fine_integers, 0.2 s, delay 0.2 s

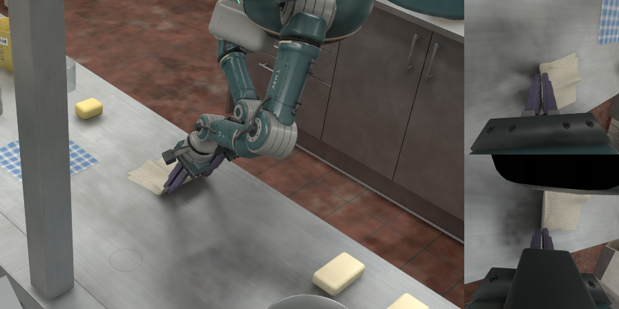R 173 12 24, 36 -25 -90, 62 -65 43, 3. L 256 92 26, 36 -24 -90, 62 -66 43, 4. Camera 226 1473 1077, -6 -82 -56, -100 1 9
17251,1166,2420,25357,10457,3455,298,25602,9228,2637,25398,10429,3501,427

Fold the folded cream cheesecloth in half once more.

17137,1066,2418,25370,10470,3450,2198,25595,9322,2538,25393,10425,3510,2227
